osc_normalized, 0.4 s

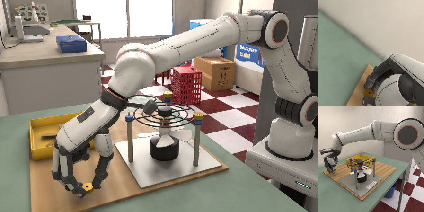R 807 -179 865, 0 0 -100, 95 -32 0, 16, tips 22 49 176, 34 85 178, 8 86 177, -14 57 88, -30 56 79. Base. Camera 1065 313 1272, -65 -66 -37, -71 70 0

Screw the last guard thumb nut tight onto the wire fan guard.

[-0.178, -0.045, 0.422, -0.005, -0.003, 0.503, 0.99, -0.008, -0.028, 0.016, 0.000, 0.004, 0.004, 0.002, 0.003, 0.009, 0.002, 0.008, -0.032, -0.005, 0.008, -0.023, 0.000, 0.000, 0.000]
